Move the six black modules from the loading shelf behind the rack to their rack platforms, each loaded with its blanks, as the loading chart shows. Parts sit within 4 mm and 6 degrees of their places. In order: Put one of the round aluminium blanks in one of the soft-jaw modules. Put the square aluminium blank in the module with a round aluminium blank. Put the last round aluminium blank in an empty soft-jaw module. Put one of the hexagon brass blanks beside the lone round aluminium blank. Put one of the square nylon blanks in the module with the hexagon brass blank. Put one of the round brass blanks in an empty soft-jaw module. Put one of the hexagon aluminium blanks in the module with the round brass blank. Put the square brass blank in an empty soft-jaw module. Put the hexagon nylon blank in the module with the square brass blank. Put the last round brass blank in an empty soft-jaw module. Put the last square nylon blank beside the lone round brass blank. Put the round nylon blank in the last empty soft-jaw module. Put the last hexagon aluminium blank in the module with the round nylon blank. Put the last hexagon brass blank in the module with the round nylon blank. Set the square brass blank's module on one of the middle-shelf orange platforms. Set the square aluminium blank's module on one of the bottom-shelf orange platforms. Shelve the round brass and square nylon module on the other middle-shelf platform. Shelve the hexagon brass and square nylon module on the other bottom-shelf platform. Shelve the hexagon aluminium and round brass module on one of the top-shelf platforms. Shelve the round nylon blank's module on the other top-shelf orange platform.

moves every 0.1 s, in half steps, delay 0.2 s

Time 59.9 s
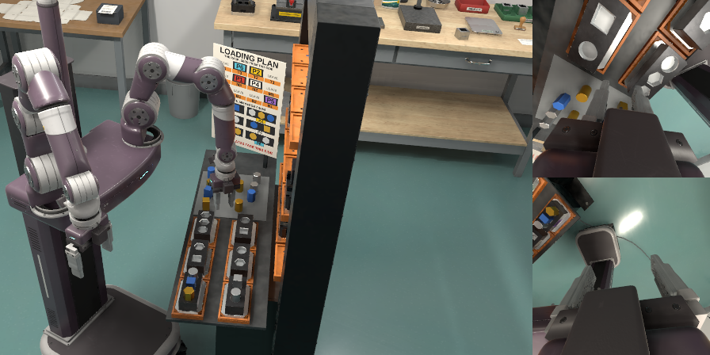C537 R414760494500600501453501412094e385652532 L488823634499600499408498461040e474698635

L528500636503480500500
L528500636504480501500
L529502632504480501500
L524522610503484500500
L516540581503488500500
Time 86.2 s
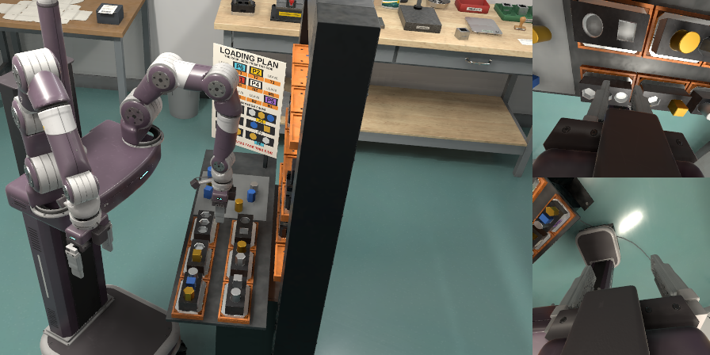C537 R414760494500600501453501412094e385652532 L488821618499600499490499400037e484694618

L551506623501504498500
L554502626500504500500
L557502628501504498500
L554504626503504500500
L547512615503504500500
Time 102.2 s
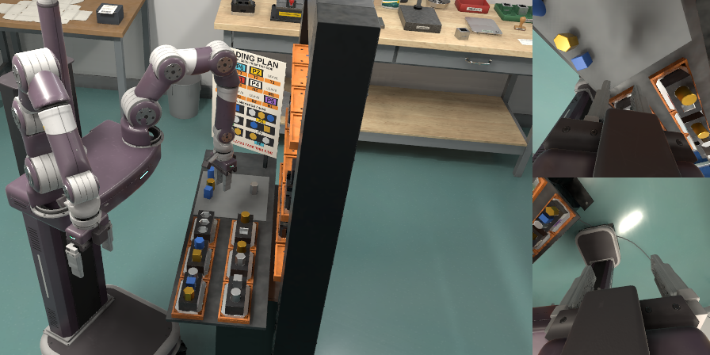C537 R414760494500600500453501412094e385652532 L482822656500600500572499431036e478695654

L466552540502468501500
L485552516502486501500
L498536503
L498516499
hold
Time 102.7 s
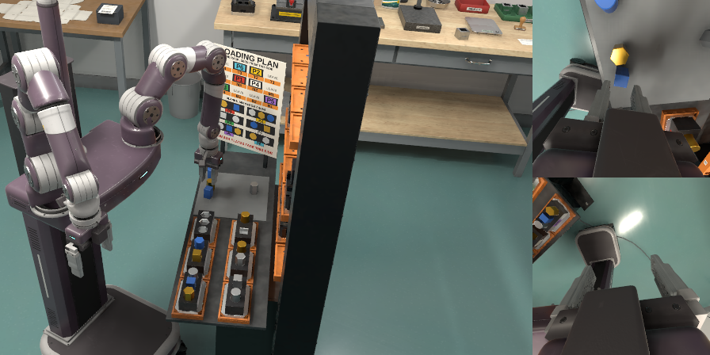C537 R414760494500600500453500412094e385652532 L470834671500600499594500465036e471707672

hold
hold
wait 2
L501500498
hold
hold
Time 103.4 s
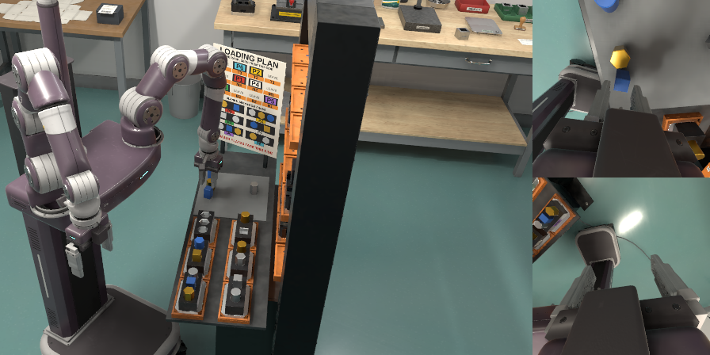C537 R414760494500600500453500412094e385652532 L470835671500600500594500465036e471708672

L498500499
L498516499500498500500
L500534497
L501542498
L500540500
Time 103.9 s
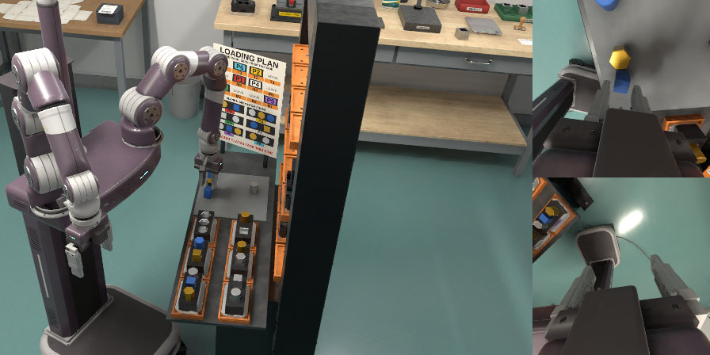C537 R414760494500600500453500412094e385652532 L470839671499600500594501466036e472712672

L500522500
L498504499501500498464
hold
hold
hold
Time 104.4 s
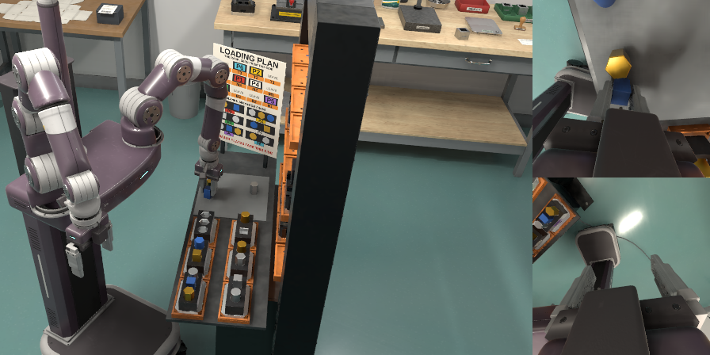C537 R414760494500600500453500412094e385652532 L470845671500600500594500466025e473717673

L500494500
L500474500
L498450499
L498426499
L500414497
L505412486499506502500
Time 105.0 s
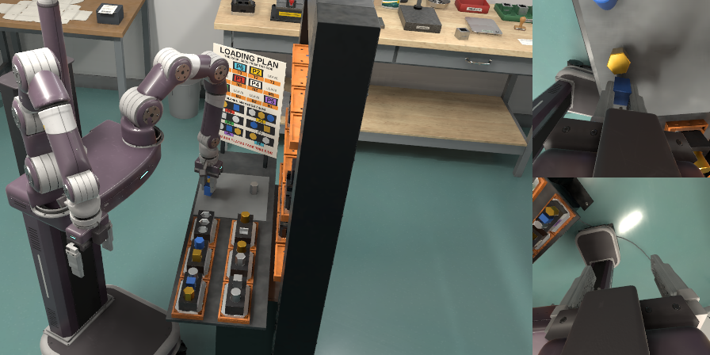C537 R414760494500600500453500412094e385652532 L470837671500600500594500466025e471708671

L513420470499516502500
L532446439499536502500
L553476409499554502500
L564492388500566500500
L566496382498570499500
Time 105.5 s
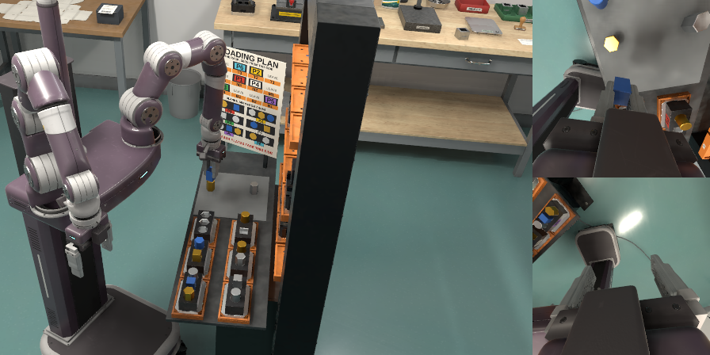C537 R414760494500600500453500412094e385652532 L475819662500600501586501450025e474691657

Re500502500 L568496380498572499500e548500390
Re500504500 L568496383498572499500e542500394
Re500504500 L562498391498566499500e536502404
L556498402500560500500
L552502411500554500500
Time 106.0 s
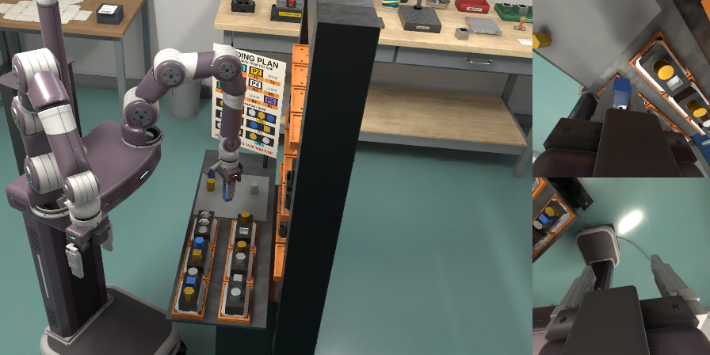C537 R414760494500600500453500412094e385653532 L493818632500600500540500408025e487691629

L544514420500548500500
L534526433498540499500
L522538459498526499500
L509540482
L501526496
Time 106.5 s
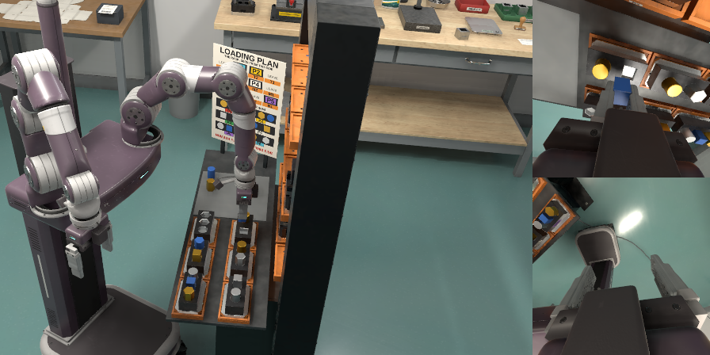C537 R414760494500600500453500412094e385653533 L505823612500600500498500400025e490698614

hold
Re506492492 Le522498492
L498498499
hold
hold
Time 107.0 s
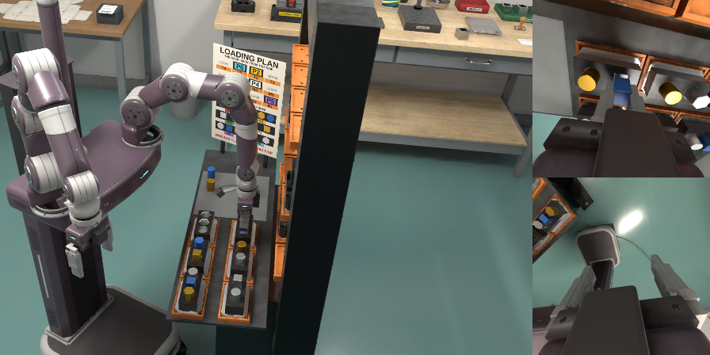C537 R414760494500600500453500412094e385651532 L505827611500600500496500400025e492701613

L499498502
hold
L499498502
L498498503
hold
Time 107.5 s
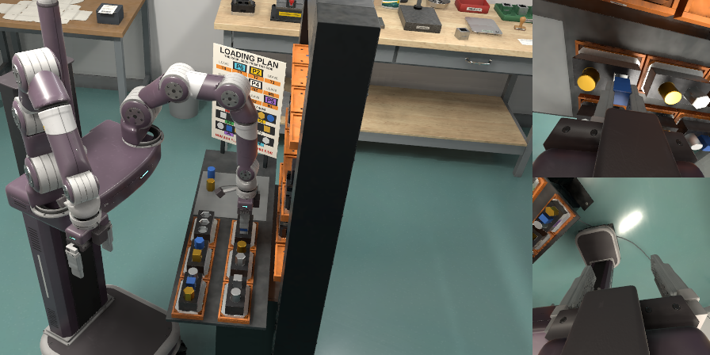C537 R414760494500600500453500412094e385652532 L505827610500600500496500400025e492701613

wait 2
L500500500500502500500
L500506500
L498508499
L498510499
L497510500
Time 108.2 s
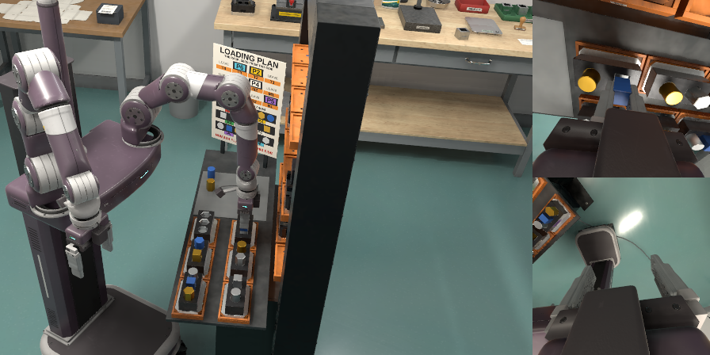C537 R414760494500600500453500412094e385652532 L505828611499600500495500400025e492702613

L499510502
L499510502501500498500
L499510502
L498510499
L498508499
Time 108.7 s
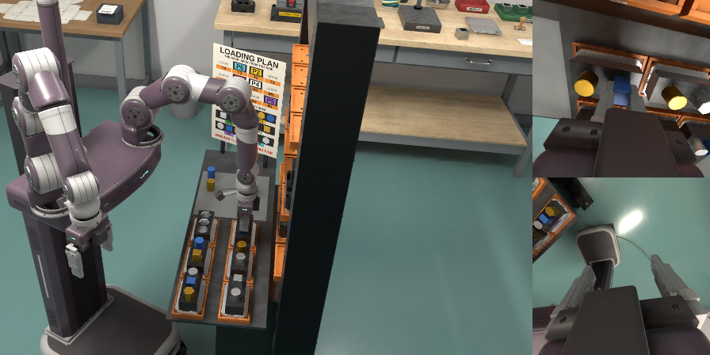C537 R414760494500600500453500412094e385652532 L505832611500600500495500400025e493705613

L499508502
hold
hold
hold
L500500500500500500515
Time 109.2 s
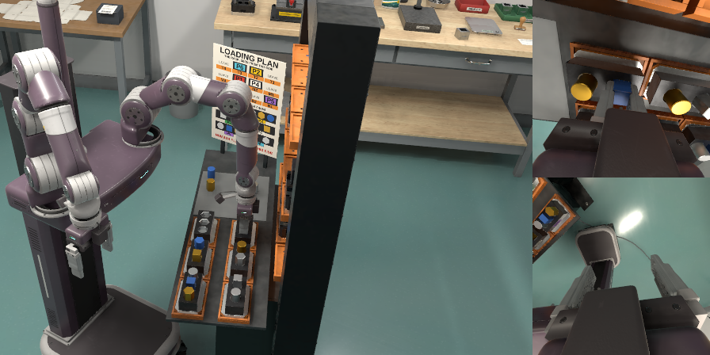C537 R414760494500600500453500412094e385652532 L505834611500600501495501400025e493707613

L500500500500500500508
hold
hold
L497490500
L497472500
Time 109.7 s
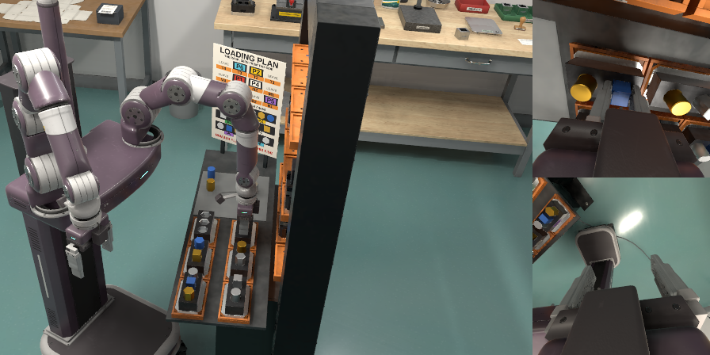C537 R414760494500600500453500412094e385652532 L505834611500600501495501400033e493707612

L499452502
L496438505
L491438518499500502507
L480460545
L469486575
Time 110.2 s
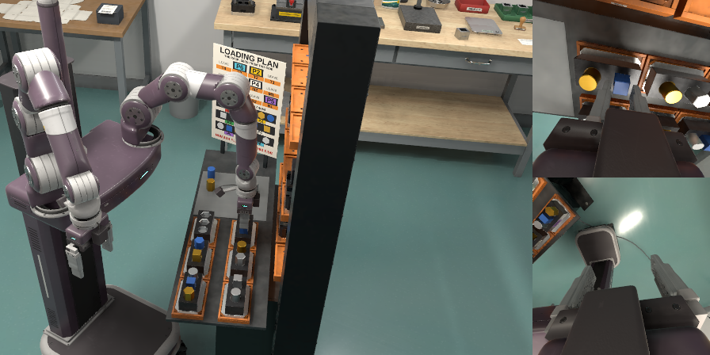C537 R414760494500600500453500412094e385651532 L505823611500600500495500400033e489696614

L463500600
Re500498500 L455504617e479502595
Re500496500 L453504623e466504603
L453504623
L455504622
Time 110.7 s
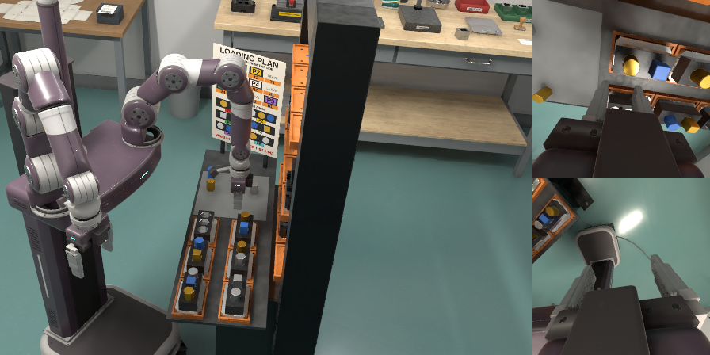C537 R414760494500600501453501412094e386651532 L496821635500600500495500400040e486694636

L457504624502500501500
L457502626
L458500622
L460500616
Re500502500 L465500610e466502590
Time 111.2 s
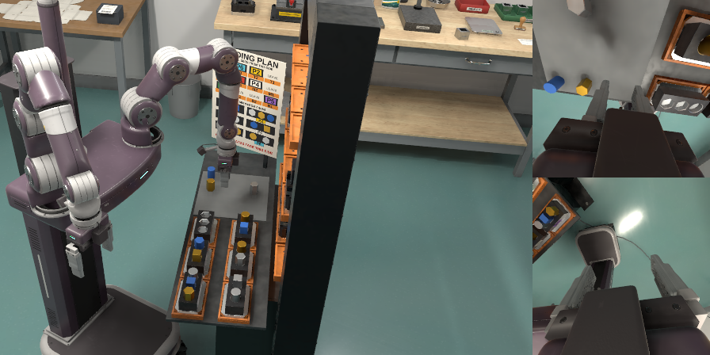C537 R414760494500600500453501412094e386651531 L484823666500600499495499400040e476696665

L473498590
L480500571
L485498559
L483498555
L483506555
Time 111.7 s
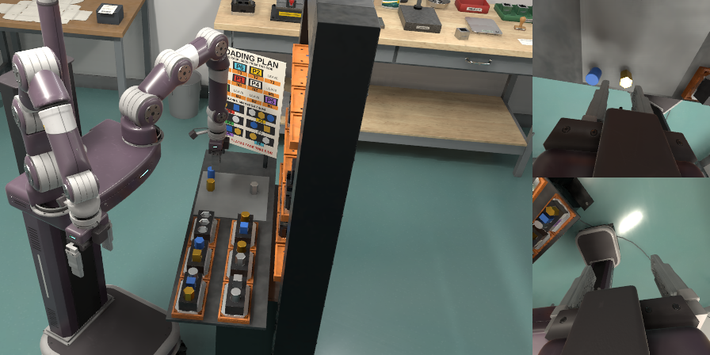C537 R414760494500600500453500412094e386651531 L475824688499600500495500400040e469697682

L483528555
L485546549
L491550528
L495540509
L498522499
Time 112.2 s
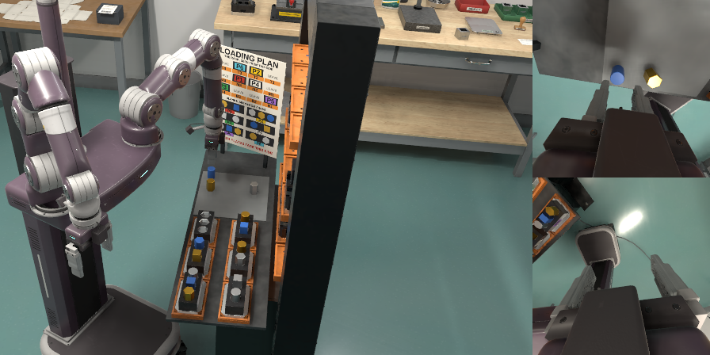C537 R414760494500600500453500412094e386651532 L471831702500600499495499400040e464706690

hold
hold
hold
hold
hold
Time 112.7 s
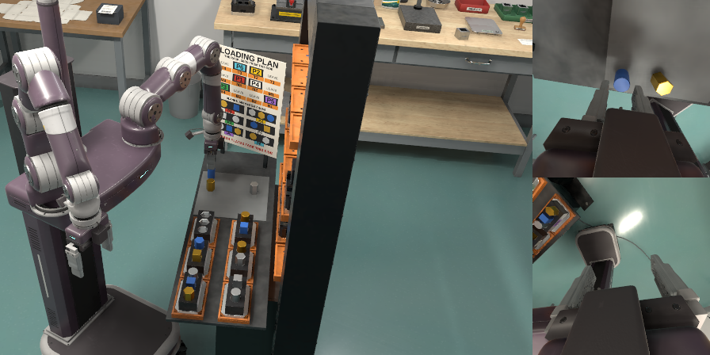C537 R414760494500600500453500412094e386651532 L471835702500600500495500400040e464709691

L500498497
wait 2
L500518497
L500538497
L500544497
L500538497
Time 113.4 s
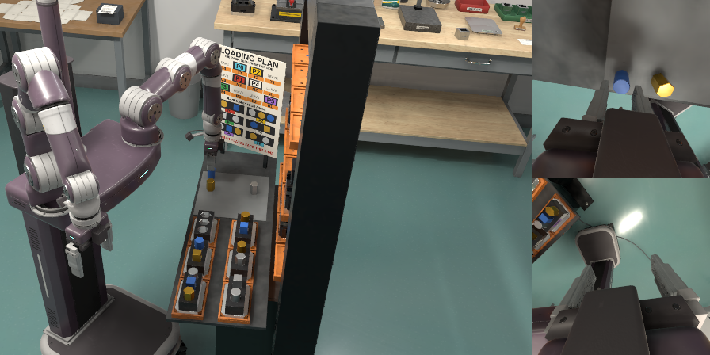C537 R414760494500600500453500412094e386651532 L471838702500600500495500400040e464710691

L498522499
L498506499501500498460
hold
hold
hold
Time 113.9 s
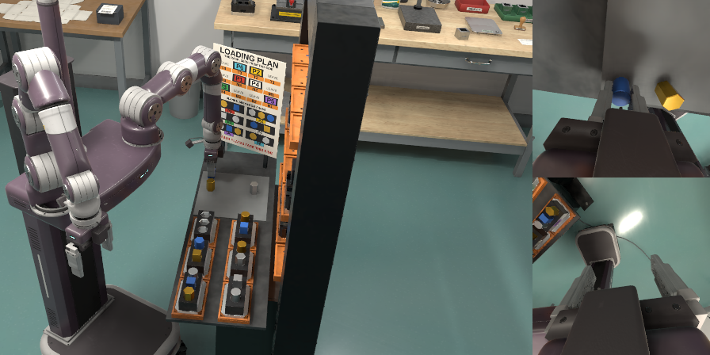C537 R414760494500600500453500412094e386651531 L471845701500600500495500400028e465718692

L498494499
L498476499
L500456497
L499434494
L498422486
L498434460
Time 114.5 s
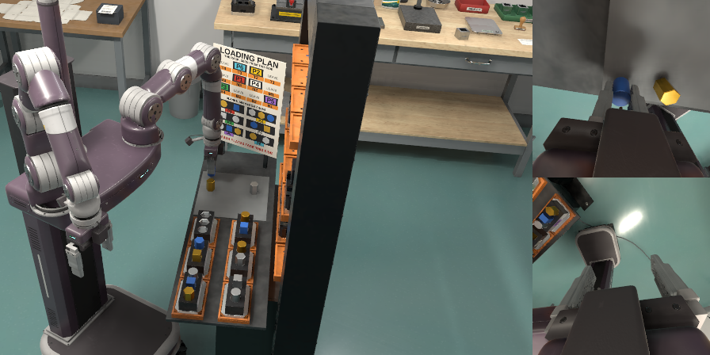C537 R414760494500600500453500412094e386651531 L471839701500600500495500400028e465710691

L500456432
L501478402
L499492380
L498498372
L497498371
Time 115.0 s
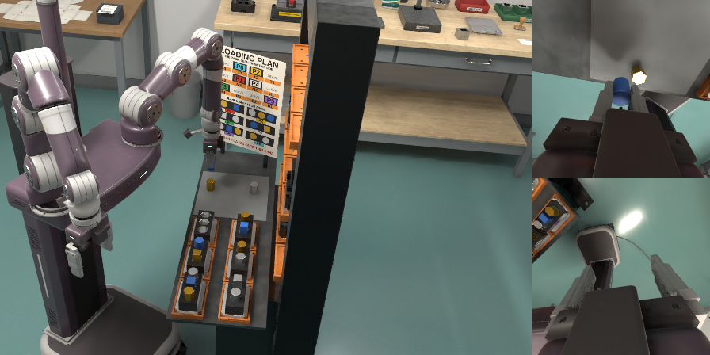C537 R414760494500600500453500412094e386651532 L471826685500600501495501400028e471699681

L497498371
L498500369496500499500
L499500370
L499498370
L498498369
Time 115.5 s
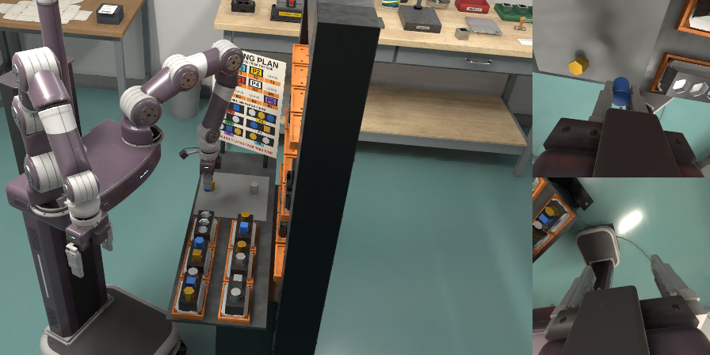C537 R414760494500600500453500412094e386651532 L470826652499600501495501400028e489701656

L497498371
L497498376
L497500386496500499500
L498504415
L497508445
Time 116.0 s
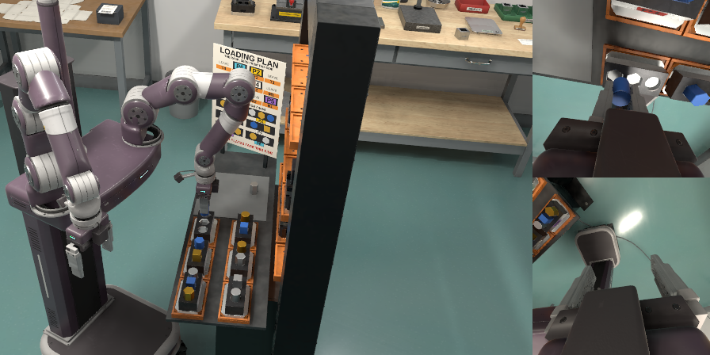C537 R414760494500600500453500412094e386651532 L470826620500600502495502400028e495703611

L498506473
hold
L500500500
hold
hold
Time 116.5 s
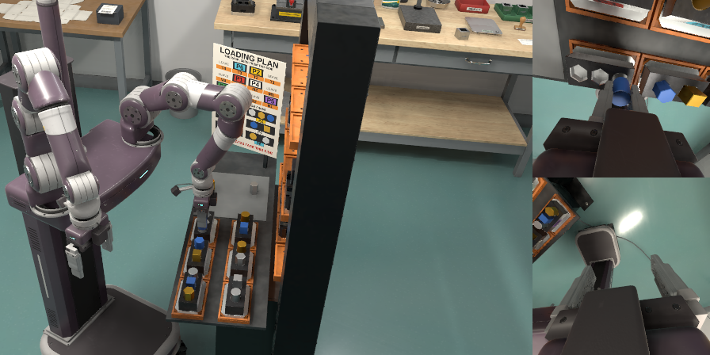C537 R414760494500600500453500412094e386651532 L470827610500600500495500400028e493704602

hold
L499502502
L499506502
L499508502
L499510502
L499510502
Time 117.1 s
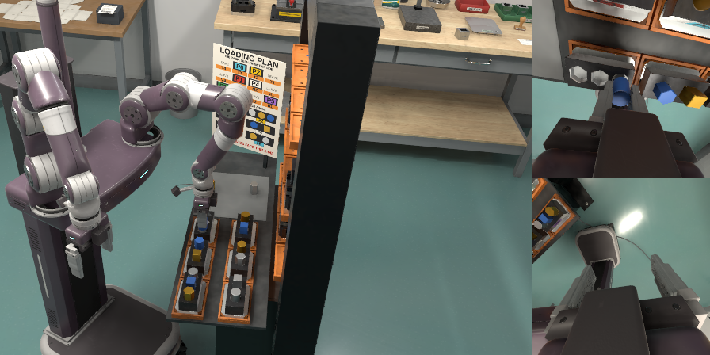C537 R414760494500600500453500412094e386651532 L470828610500600500495500400028e493705602

L499510502
L499510502
L499510502
L500510500
L500510500
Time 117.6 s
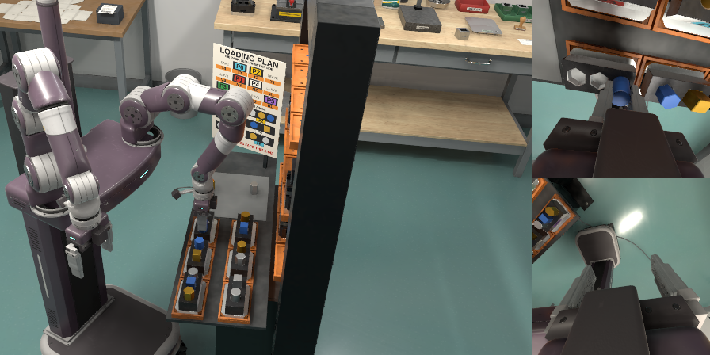C537 R414760494500600500453500412094e386651532 L470831610500600500495500400028e494709602

hold
hold
hold
L497500500500500500515
L497500500500500500508
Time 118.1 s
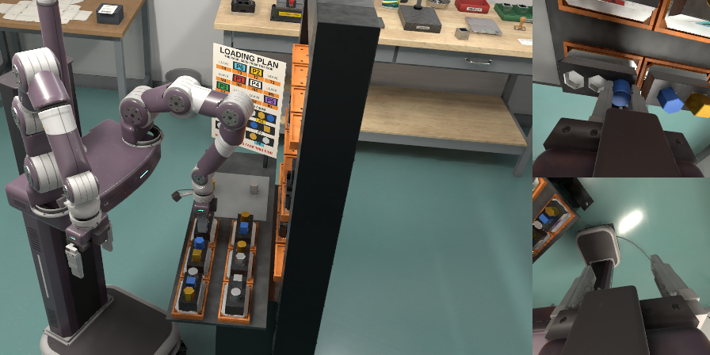C537 R414760494500600500453500412094e386651532 L470833610500600500495500400028e494710602

hold
L500498500
L500490500
L499468502
L501448508
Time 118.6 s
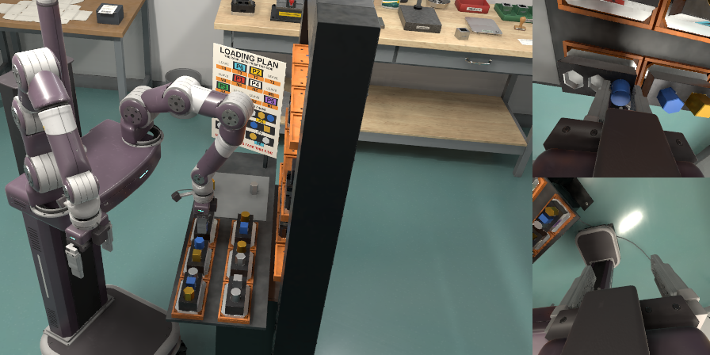C537 R414760494500600500453500412094e386651532 L470832610500600500495500400036e494710602

L511436521500498500500
L526444545500496500505
L545472578500494500500
L561496603502492501500
L569504617502492501497
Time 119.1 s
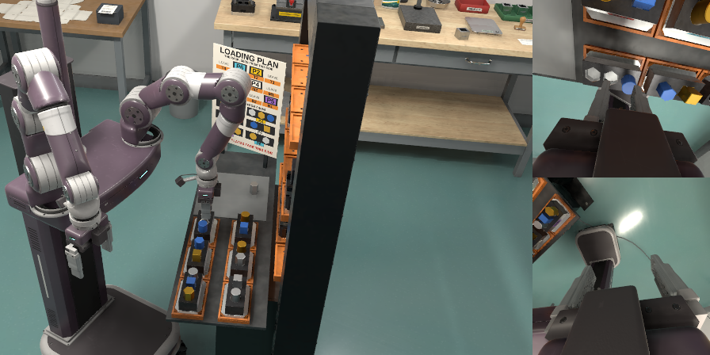C537 R414760494500600501453501412094e386651531 L476820619500600500498500400041e493695617

L569506620503492500500
L569506620503492500500
L570506618501492498500
L572506619501492498500
L569506620501490498500
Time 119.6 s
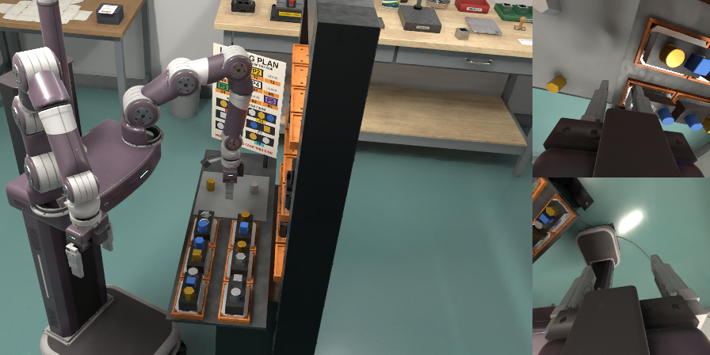C537 R414760494500600500453501412094e386651531 L494822649499600499505499400040e491695648

L569506620501490498500
L562512612503492500500
L550530589503494500500
L533546561
L517552531
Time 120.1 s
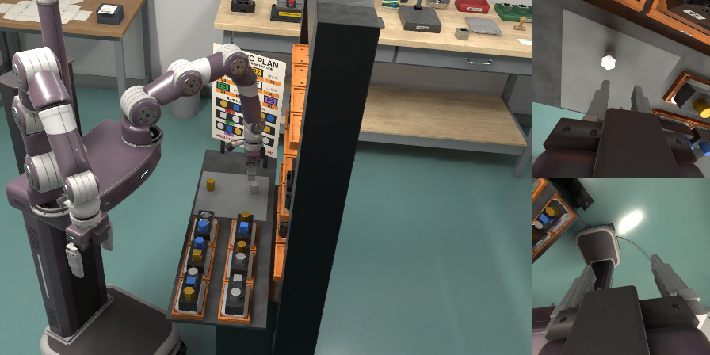C537 R414760494500600500453500412094e386651531 L510825676499600499511499401038e488701662

L504544508
L499524502
hold
hold
hold
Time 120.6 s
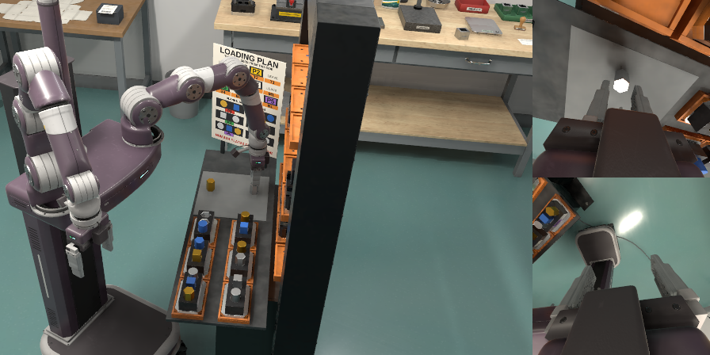C537 R414760494500600500453500412094e386651531 L514836682499600500512500401038e489714667

hold
Re494510508 L498482499500498500540
L497462498500498500540
L495438496500500500540
L492428497498500499517
L487440497
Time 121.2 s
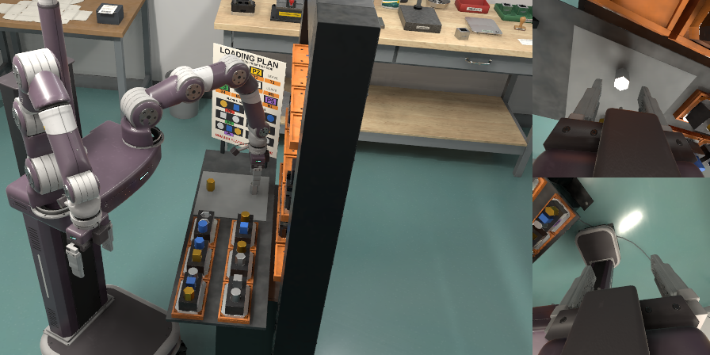C537 R414760494500600500453500412094e385653533 L513831681500600500513500401078e488708666

L484462498
L488480499
hold
L498498499
hold
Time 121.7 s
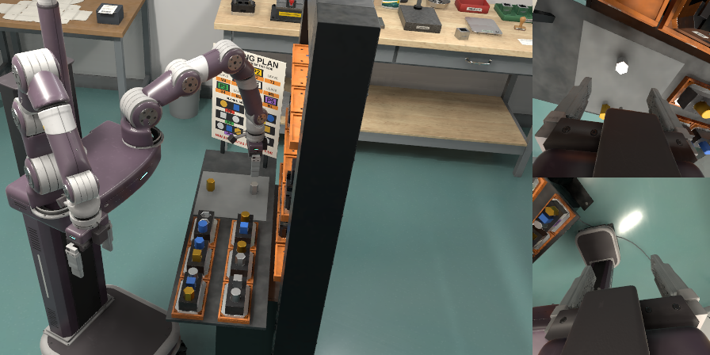C537 R414760494500600500453500412094e385653533 L511820681500600499513499401094e485699665

L498502499500500500460
L501518498500500500460
L503538500502500501460
L507558501502500501473
L510572500
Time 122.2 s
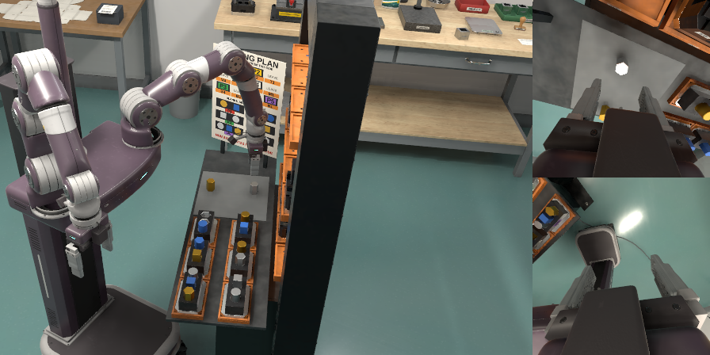C537 R414760494500600500453500412094e385653533 L511824681499600499513500401054e486703665

L509576502
L504570501
L503554500
L500538500
L498518499
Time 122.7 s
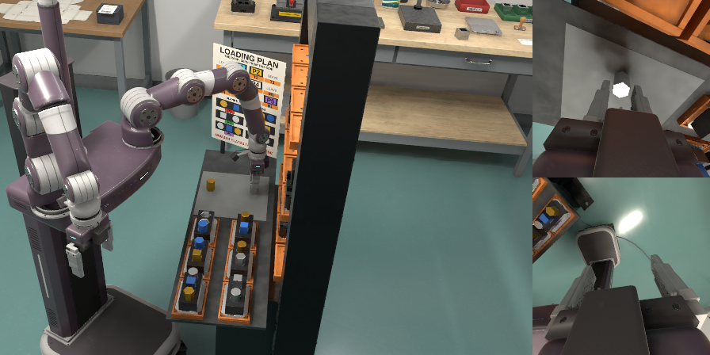C537 R415760494500600500453500412094e385653533 L513842681499600499513500401037e490718667

L497504500501500498462
hold
L498496499
hold
hold
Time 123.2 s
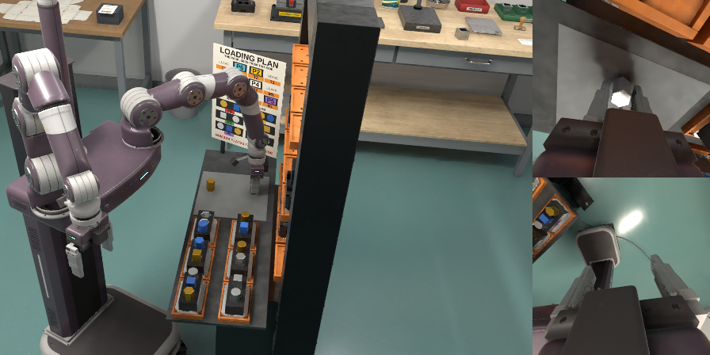C537 R414760494500600500453500412094e385653533 L513845681499600500513500401037e490724667

hold
L498494499
L498478499
L498456499
L495432496
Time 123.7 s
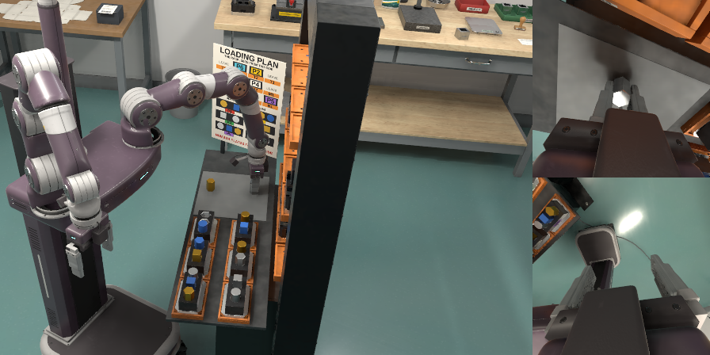C537 R414760494500600500453500412094e385653533 L514845681499600500513500401027e490723667

L490418490
L473432469500504500500
L453456443499506502500
L436478420499508502500
L425490404499508502500
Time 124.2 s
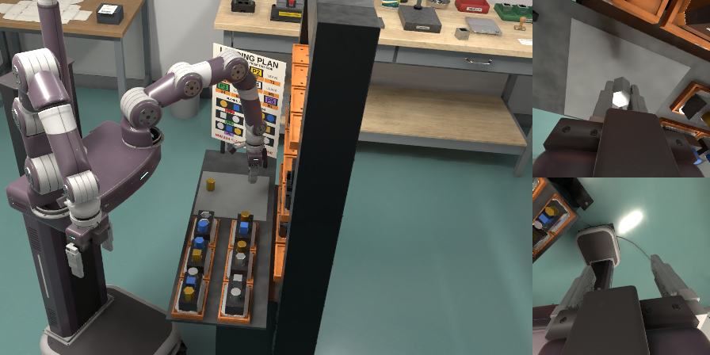C537 R414760494500600500453500412094e385653533 L510828677500600501512501401027e488707664

L419496396497510500500
L417496398499510502500
L416498399500510500500
L416498399500510500500
Re500502500 L419498402497510500500e524512427
